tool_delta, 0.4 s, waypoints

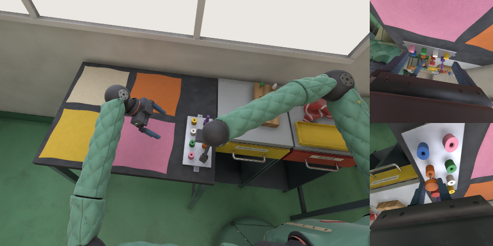R 152 776 380, 5 94 34, -99 1 13, 31. L -49 746 434, 70 70 -9, 13 0 99, 110. Base. Camera 1709, 6 86 51, 100 -7 0

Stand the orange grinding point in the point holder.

R504500509500500500496 L500500500 B500500500
